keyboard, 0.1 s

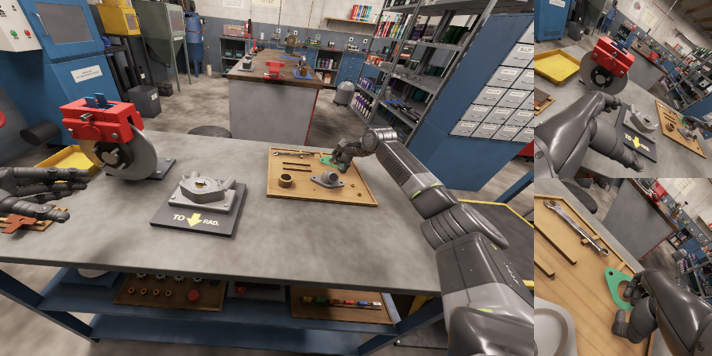R 323 432 638, -1 100 6, -18 -6 98, 13, tips 18 27 106, 17 67 108, 6 43 74, -10 40 66, -21 39 59. L -307 254 239, 86 37 36, 42 -9 -90, 96, tips 15 12 123, 21 -106 124, 4 -106 125, -13 -107 122, -28 -104 102. Base. Head -26 28. Camera 438, 6 62 78, 100 -9 0

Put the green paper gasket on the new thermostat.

R> a1 f1 x1
